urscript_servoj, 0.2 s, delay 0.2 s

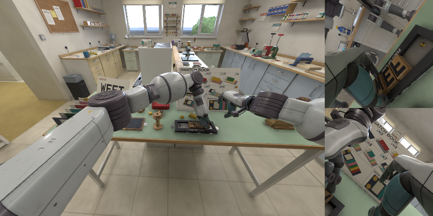R joints 83 84 -58 127 29 -52 60, 704 -423 104, 41 -14 -90, 91 3 41, 49, tips 21 10 153, 22 105 155, 9 54 93. L joints 114 -6 -87 56 127 -95 -136, 658 -310 41, -9 -46 -88, 98 -18 0, 30, tips 21 -24 153, 22 -92 155, 9 -55 79. Torso joints 390. Camera 238 -10 476, 80 -10 -59, -12 -99 0
servoj([1.4520, 1.4729, -1.0097, 2.2180, 0.5040, -0.9139, 1.0442]) # right
rq_move(150) # right
set_thumb([0.021, 0.010, 0.153]) # right
set_index([0.022, 0.105, 0.155]) # right
set_middle([0.009, 0.054, 0.093]) # right
servoj([1.9829, -0.1074, -1.5102, 0.9771, 2.2142, -1.6507, -2.3774]) # left
rq_move(191) # left
set_thumb([0.021, -0.024, 0.153]) # left
set_index([0.022, -0.092, 0.155]) # left
set_middle([0.009, -0.055, 0.079]) # left
set_torso([0.390])

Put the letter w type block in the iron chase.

set_thumb([0.022, 0.010, 0.153]) # right
set_middle([0.009, 0.054, 0.092]) # right
servoj([1.9884, -0.1053, -1.5041, 0.9817, 2.2161, -1.6551, -2.3705]) # left
rq_move(152) # left
set_thumb([0.021, -0.011, 0.153]) # left
set_index([0.021, -0.105, 0.155]) # left
set_middle([0.009, -0.055, 0.087]) # left
